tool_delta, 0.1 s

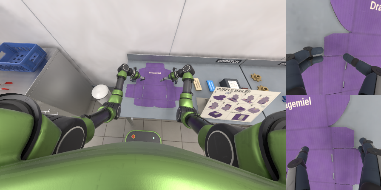R 252 774 530, -9 97 21, 99 10 -4, 126, tips 0 -75 146, 12 74 147, -12 74 147. L -46 794 552, 17 97 19, 98 -16 -10, 45, tips 0 31 130, 12 -31 131, -12 -31 131. Base. Camera 828, 0 90 44, 100 0 0

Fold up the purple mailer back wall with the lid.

R495501523500500500500i500500500m500500500 L496495523500500500501t500499499i500500500m500500500
